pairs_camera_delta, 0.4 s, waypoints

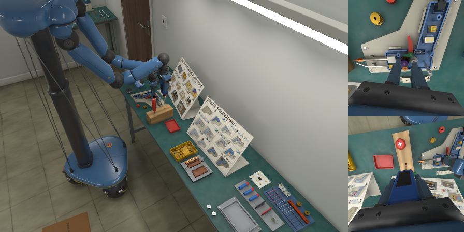R -66 -190 1721, -1 73 68, -55 -57 61, 46. L -163 -184 1998, -1 73 68, -29 -65 70, 26. Base. Camera 1289, 1 -73 -68

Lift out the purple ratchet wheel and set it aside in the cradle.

R: position x=+0 y=-1 z=-1 grip=-10 | L: position x=+6 y=+2 z=-1 rotation rx=+0.1 ry=-9.5 rz=-8.8 | base forward=+0 left=+0 turn_left=+0.0
